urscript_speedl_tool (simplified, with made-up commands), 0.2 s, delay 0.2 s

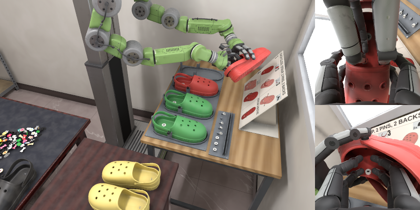R 404 643 1021, 92 38 4, -12 38 -92, 16, tips 18 -17 147, 18 14 146, -18 18 147, -18 -16 146. L 426 633 1028, 27 41 -87, -17 91 37, 110, tips 18 64 149, 18 -62 150, -18 -53 152, -18 54 152. Base. Camera 898, -2 66 75, 100 3 0

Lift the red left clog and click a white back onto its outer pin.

right: speedl(in_tool([-0.001, 0.001, 0.000, 0.00, 0.00, 0.00]), a=5)
right: rq_move(228)
right: set_thumb([0.000, 0.023, 0.003])
right: set_index([0.000, -0.071, -0.005])
right: set_middle([0.000, -0.029, 0.000])
right: set_ring([0.000, 0.052, -0.007])
left: speedl(in_tool([0.000, 0.000, 0.000, 0.00, 0.00, 0.00]), a=5)
left: rq_move(63)
left: set_thumb([0.000, 0.000, 0.000])
left: set_index([0.000, 0.000, 0.000])
left: set_middle([0.000, 0.000, 0.000])
left: set_ring([0.000, 0.000, 0.000])
set_base([0.000, 0.000, 0.00])
